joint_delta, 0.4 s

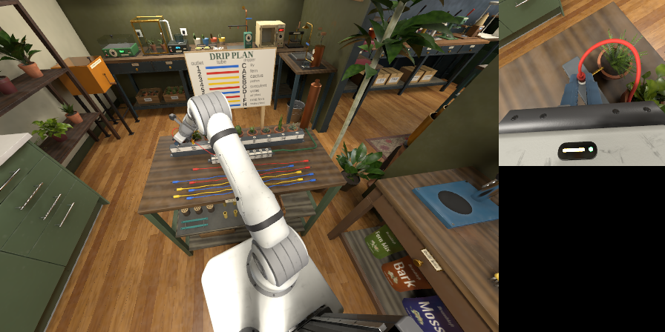R joints -5 53 76 57 30 -85, 813 159 101, 46 46 -76, 70 -71 0, 12. Torso joints 551. Base. Head -26 49. Camera -7 115 719, 59 -29 -75, -45 -90 0

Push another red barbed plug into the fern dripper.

R499522493514492482489 B500500500
